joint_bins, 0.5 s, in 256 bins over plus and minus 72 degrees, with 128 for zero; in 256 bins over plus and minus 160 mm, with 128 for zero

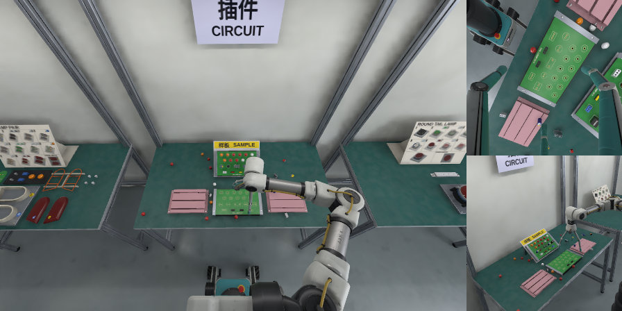R joints 81 39 -88 119 80 -89 80, 509 -85 904, 1 2 -100, 100 0 1, 175, tips 0 -96 200, 83 48 200, -83 48 200. Torso joints 366. Base. Camera 76 -7 1882, 58 1 -81, 0 -100 0

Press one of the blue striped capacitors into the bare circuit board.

128 128 128 128 129 127 127 255 128 128 128 128 128 128 128 128 128 128 128 128 128
